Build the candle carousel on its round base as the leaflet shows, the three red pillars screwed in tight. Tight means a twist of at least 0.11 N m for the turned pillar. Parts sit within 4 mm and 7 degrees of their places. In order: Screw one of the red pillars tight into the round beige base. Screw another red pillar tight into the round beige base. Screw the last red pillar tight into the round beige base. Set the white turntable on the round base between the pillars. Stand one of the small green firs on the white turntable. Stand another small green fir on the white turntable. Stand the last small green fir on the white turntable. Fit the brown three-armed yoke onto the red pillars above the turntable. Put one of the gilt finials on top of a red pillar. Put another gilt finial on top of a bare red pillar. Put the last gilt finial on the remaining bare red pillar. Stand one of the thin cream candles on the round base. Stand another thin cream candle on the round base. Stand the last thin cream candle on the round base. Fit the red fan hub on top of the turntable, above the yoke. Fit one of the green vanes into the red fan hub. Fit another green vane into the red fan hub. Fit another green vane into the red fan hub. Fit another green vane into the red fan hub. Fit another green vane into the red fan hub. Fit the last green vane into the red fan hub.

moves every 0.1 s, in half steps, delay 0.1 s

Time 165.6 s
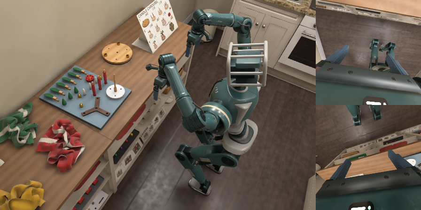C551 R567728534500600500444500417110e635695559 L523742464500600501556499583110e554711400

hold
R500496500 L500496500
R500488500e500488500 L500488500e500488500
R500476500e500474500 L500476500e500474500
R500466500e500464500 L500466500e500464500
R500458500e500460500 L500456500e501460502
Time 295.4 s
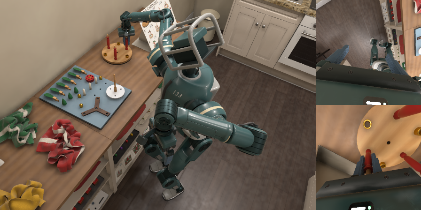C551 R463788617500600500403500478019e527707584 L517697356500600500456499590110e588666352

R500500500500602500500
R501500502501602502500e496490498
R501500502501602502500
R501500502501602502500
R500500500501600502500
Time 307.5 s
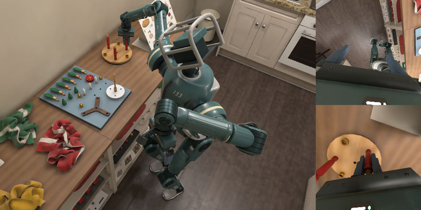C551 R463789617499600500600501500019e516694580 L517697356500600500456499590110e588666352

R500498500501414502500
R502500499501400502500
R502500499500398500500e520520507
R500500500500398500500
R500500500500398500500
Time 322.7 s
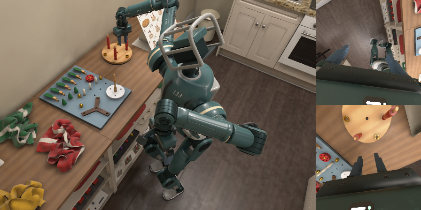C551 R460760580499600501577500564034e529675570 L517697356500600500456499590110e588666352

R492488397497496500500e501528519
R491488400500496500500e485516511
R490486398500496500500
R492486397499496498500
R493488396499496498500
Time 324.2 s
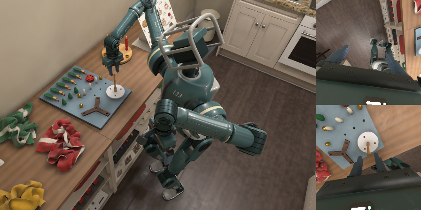C551 R455757510500600500571500571034e498676566 L517697356500600500456499590110e588666352

hold
hold
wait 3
R497506500500498500500
R496516501
R498530501502498499500
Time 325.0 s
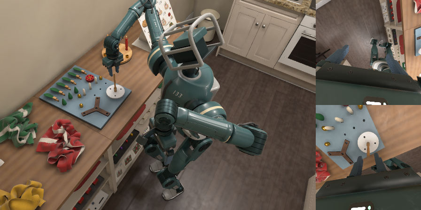C551 R455759510500600500570500572034e498676566 L517697356499600500456499590110e588666352

R500544500
R500564500500500500500
R500574500
R500560500
R500538500
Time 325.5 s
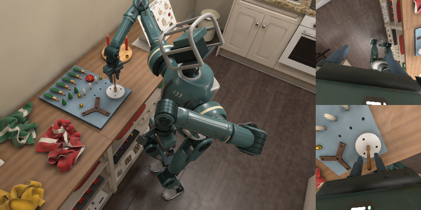C551 R455774510501600500570499572034e490680565 L517697356500600500456499590110e588666352

R500518500
hold
R500500500
hold
R500500500500500500466
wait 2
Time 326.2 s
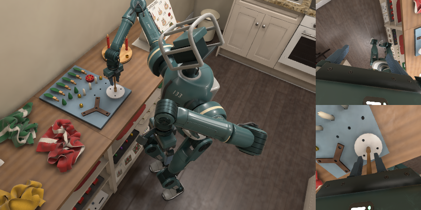C551 R455778510500600500570500572029e487682564 L517697356500600500456499590110e588666352

hold
hold
hold
hold
hold
R500486500
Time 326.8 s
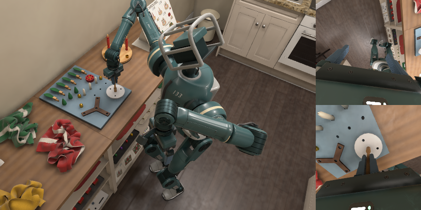C551 R455778510500600500570500572009e487682564 L517697356500600500456499590110e588666352

R501472502
R500458507500496500500
R499450518500492500500
R495448548500484500500
R493452579500476500500
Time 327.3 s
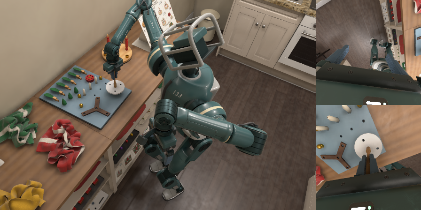C551 R454768513500600500566500575009e494679566 L517697356500600501456499590110e588666352

R492456595500474500500
R490460599502472499500
R490462599503472500500
R490464601503472500500
R491464603502472499500
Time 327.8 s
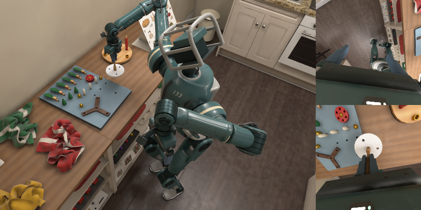C551 R452756539500600500545500589009e515679572 L517697356500600501456499590110e588666352

R491464600502472499500
R491464600501472502500
R490464601501472502500
R490464601502472499500
R490464599502472499500
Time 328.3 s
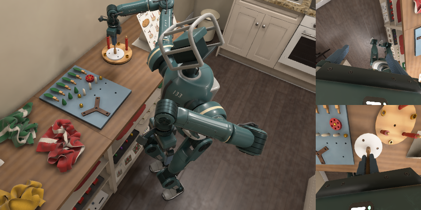C551 R450746568500600500519500598009e524681574 L517697356499600501456499590110e588666352

R490464599503472500500
R490466601503470500500
R490478601501470502500
R490496601501472502500
R491532586502476499500
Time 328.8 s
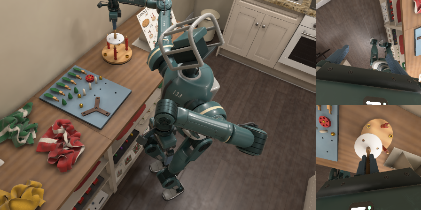C551 R448739595499600500492500600009e522686577 L517697356499600501456499590110e588666352

R494566566502480499500
R496590538
R497600517
R500598503
R500586500
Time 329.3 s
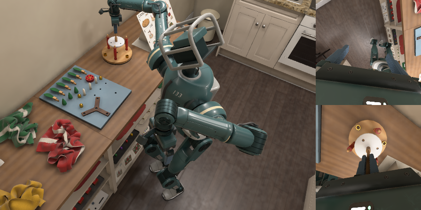C551 R446760608500600501481499598009e517694580 L517697356499600501456499590110e588666352

R500558500
R499532498
R502512499
hold
R500498500
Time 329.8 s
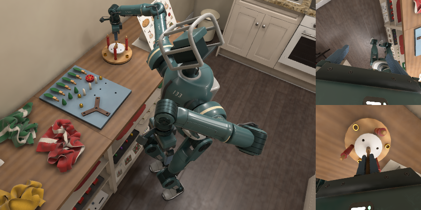C551 R446771608499600501481499598009e515698581 L517697356500600500456499590110e588666352

hold
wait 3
R502502499
R502506499498498501500
R502510499
R502510499
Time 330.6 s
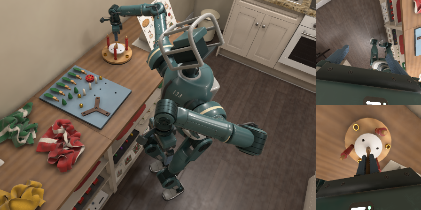C551 R447772608499600500480500598009e515698581 L517697356500600500456499590110e588666352

R500512500
R500512500
R500510500
R500510500
R500510500
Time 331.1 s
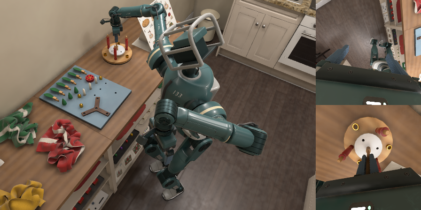C551 R447775608499600500480500598009e515699582 L517697356500600500456499590110e588666352

R500512500
hold
R500504500
hold
hold
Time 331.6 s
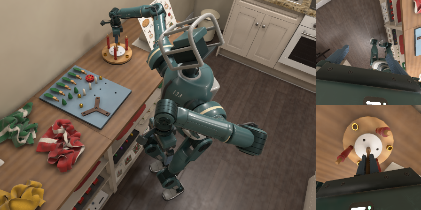C551 R447777608499600500480500598009e514699582 L517697356500600500456499590110e588666352

R500500500500500500531
hold
hold
R500498500
hold
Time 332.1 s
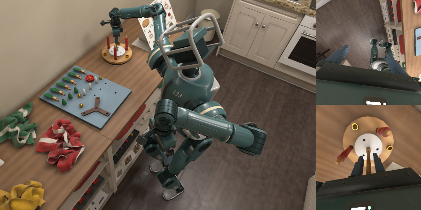C551 R447777608499600500480500598033e514699582 L517697356500600500456499590110e588666352

hold
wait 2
R500498500
R500482500
R500458500e510496500
R500432500500502500500
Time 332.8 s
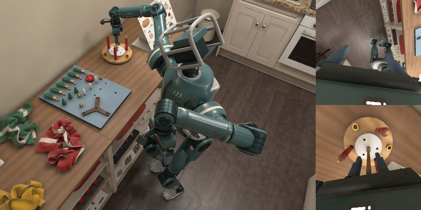C551 R447774608499600500480500598040e515699582 L517697356500600500456499590110e588666352

R499412498500506500500
R489420478499514498500
R475444452499524498500
R464478430500530500500
R457506417500532500500
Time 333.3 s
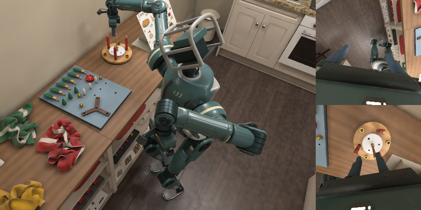C551 R443756601499600500494500600040e516694580 L517697356500600500456499590110e588666352

R454520413500532500500e467508499
R452524411500532500500
R454522410500532500500
R454522410500532500500
R455522411500530500500
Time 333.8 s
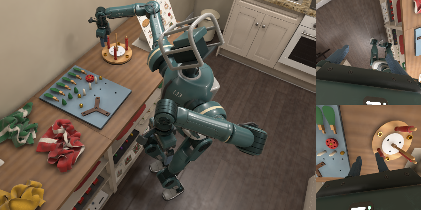C551 R430761576500600501524499597040e507695579 L517697356500600500456499590110e588666352

R455522411498530501500
R454522410498532501500
R454522410500532500500e434590491
R454522413500530500500e428630483
R452522414498532501500e426650463
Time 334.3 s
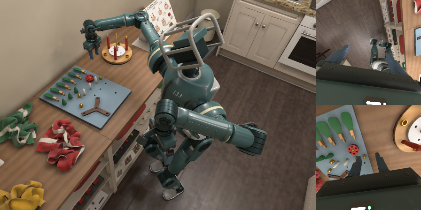C551 R418767551500600500552500586040e490710577 L517697356499600500456499590110e588666352

R454522413500532503500e425632441
R454522410501532502500e429582433
R454522410500532500500e436540436
R454520410500530500500e440522435
R455522411500530500500e444512434
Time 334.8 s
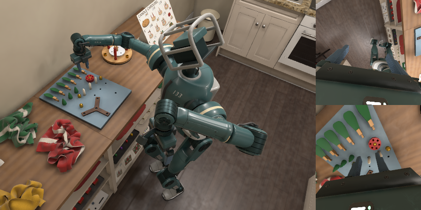C551 R405773527500600500575500566040e471738562 L517697356499600500456499590110e588666352

R455522414500532503500
R460530425500528503500
R470544442500524500500
R482542466500516500500
R493528488
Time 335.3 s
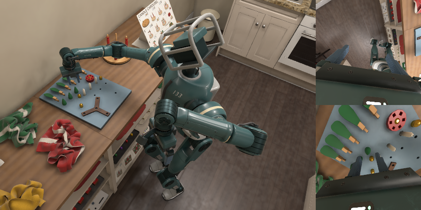C551 R395782507501600500590499544040e458743545 L517697356500600500456499590110e588666352

R500514500
R501506502
hold
hold
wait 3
R503508500
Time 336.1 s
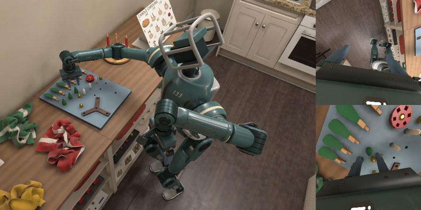C551 R395784506500600500590500543040e458745543 L517697356500600500456499590110e588666352

R504518499
R504530499
R503542500
R500542500
R500534500
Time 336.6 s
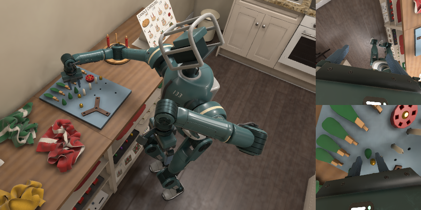C551 R395791506500600500590500543040e460747544 L517697356500600500456499590110e588666352

R500518500
hold
hold
hold
R498500501500502500460
hold
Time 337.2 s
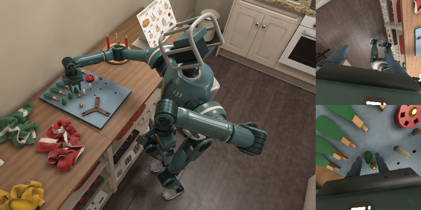C551 R395795506500600500590500543040e460748544 L517697356500600500456499590110e588666352

hold
hold
hold
hold
hold
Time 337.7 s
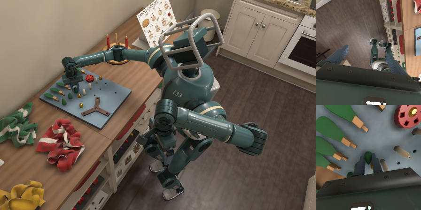C551 R395795506500600500591500543020e460748544 L517697356500600500456499590110e588666352

hold
R500486500
R502470503
R513456518500496500500
R524450537500494500500
R538454559500494500500
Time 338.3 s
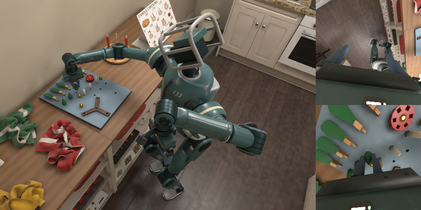C551 R397788509500600500590500544020e460746546 L517697356500600500456499590110e588666352

R547462575500492500500
R552466581499490498500
R553468583499490498500
R553470583499492498500
R552472581500492497500
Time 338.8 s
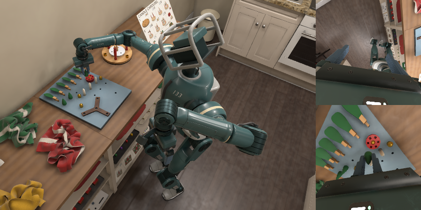C551 R410778530499600500586501551020e473736566 L517697356500600501456499590110e588666352

R552472581502492499500
R551470584500492500500
R553470583499492498500
R553470583499492498500
R551470584500492500500
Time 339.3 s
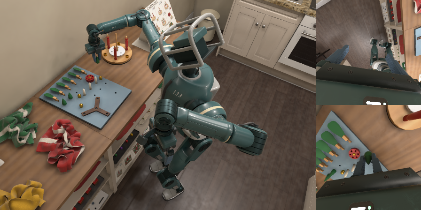C551 R425770553500600500582500558020e493709578 L517697356500600500456499590110e588666352

R551470584500492500500
R553470583500490500500
R550470582500490500500
R550472582500492500500e556480502
R553474583500492497500e553488501
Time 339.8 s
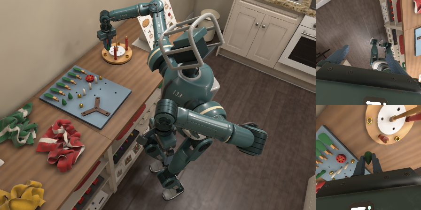C551 R439762576499600500576501565020e512692579 L517697356500600500456499590110e588666352

R554480584502492499500
R551490584500492500500
R545518576500492500500
R540550565502492499500
R526576543
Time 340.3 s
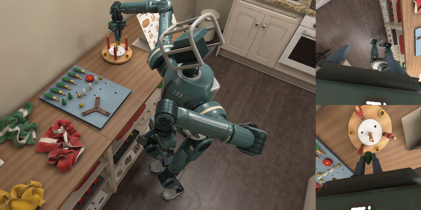C551 R453762598499600499571501571020e524691579 L517697356499600501456499590110e588666352

R514590522
R506590508e485530511
R501580502500500500500
R500554500
R502528499
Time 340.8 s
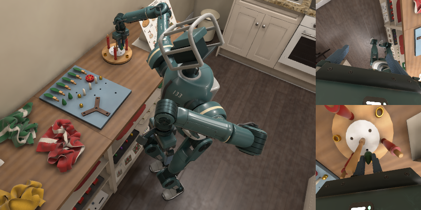C551 R456785602500600500570500572020e522698582 L517697356499600500456499590110e588666352

R502510499
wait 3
R500500500
hold
hold
R497502500500502500500
R493504500500508500500
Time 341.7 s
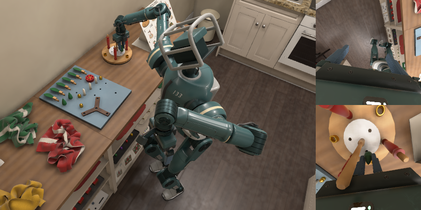C551 R456787602500600500570500571020e521699582 L517697356500600500456499590110e588666352

R490506500500512500500
R493508500502512499500
R497508500
R500510500
R500512500
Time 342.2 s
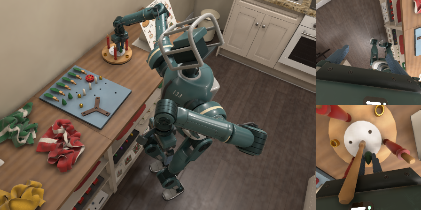C551 R454789602500600500575499566020e518699582 L517697356500600500456499590110e588666352

R500512500
R500510500
hold
hold
hold
R498500501500500500520
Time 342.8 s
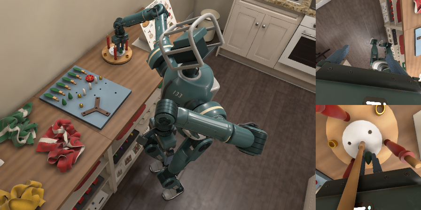C551 R454791602500600500575499566020e517700582 L517697356499600500456499590110e588666352

hold
hold
hold
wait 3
R500498500
R500488500
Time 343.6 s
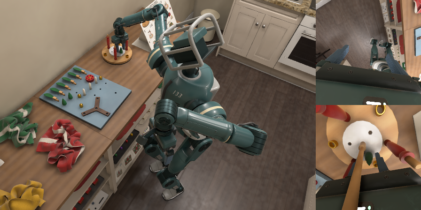C551 R454791602500600500575499566040e517700582 L517697356500600500456499590110e588666352

R500468500
R500442497
R496418495e525478494
R491408487500496500500e522478493
R482410471500486500500e512480493
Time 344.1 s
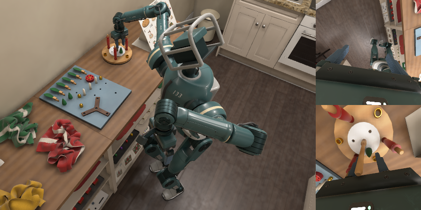C551 R454779602500600500575499566040e521696581 L517697356500600500456499590110e588666352

R471426450500478500500
R458454429500472500500
R450480418499468498500
R448500415497466500500
R446512413498466501500
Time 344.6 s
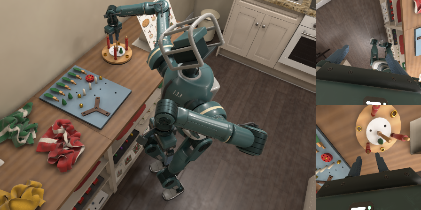C551 R445762587500600501559499580040e519693580 L517697356500600500456499590110e588666352

R448516412500466500500
R448516412500466500500e440542502
R446516413498466501500
R446516413498468501500
R446518413500468500500
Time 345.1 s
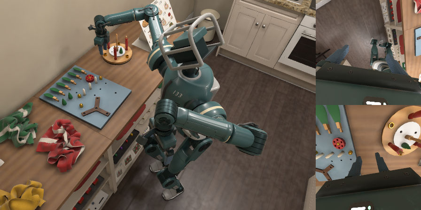C551 R430766562500600500530500595040e503702580 L517697356500600500456499590110e588666352

R446516413500466500500
R446516413500466500500
R448516415500468500500
R448516412498468501500
R448516412498466501500e428568436
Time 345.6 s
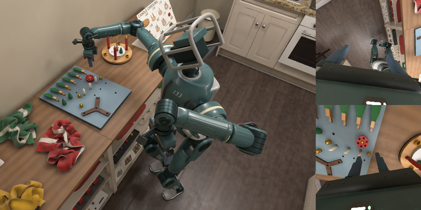C551 R415770538500600500499500600040e481725573 L517697356499600500456499590110e588666352

R446516413500466500500e430550427
R446516413501466502500
R448516412501466502500
R449516413500468500500
R448520415498468501500
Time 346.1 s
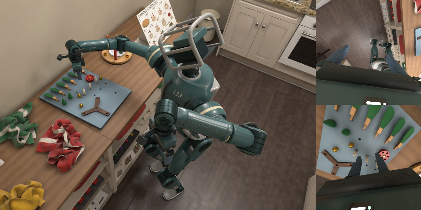C551 R401774514500600500467500594040e462739553 L517697356499600500456499590110e588666352

R451526419498468501500
R459536433500472503500
R471538454500480503500
R486530481
R496520498500498500500
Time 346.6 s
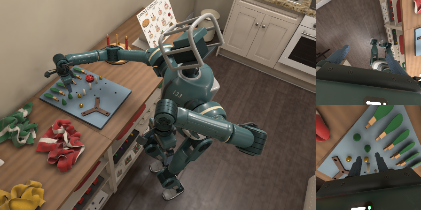C551 R389782494500600500443500582040e452742533 L517697356500600500456499590110e588666352

hold
hold
hold
hold
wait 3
R501508502
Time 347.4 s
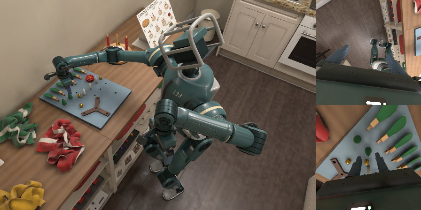C551 R389785494500600500442500581040e452742532 L517697356500600500456499590110e588666352

R503518500
R503532500
R500542500
R500542500
R500532500
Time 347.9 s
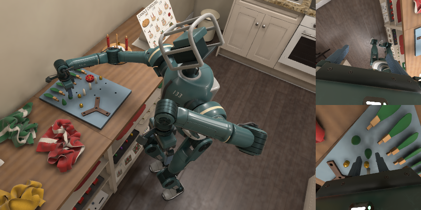C551 R389791494500600500442500582040e453745532 L517697356500600500456499590110e588666352

R500518500500500503500
hold
hold
hold
R500498500500500500460
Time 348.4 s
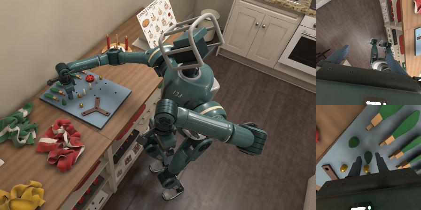C551 R389796494499600500442500582040e454747533 L517697356500600500456499590110e588666352

hold
R500500500
hold
hold
hold
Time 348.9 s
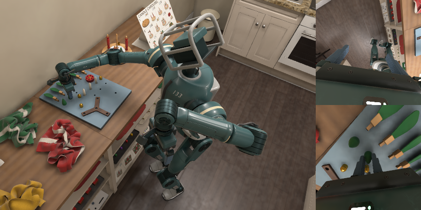C551 R389796494499600500442500582020e454747533 L517697356500600500456499590110e588666352

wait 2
R500486500
R501470502
R509454519500496500500
R518446539499490498500
R530452565499488498500
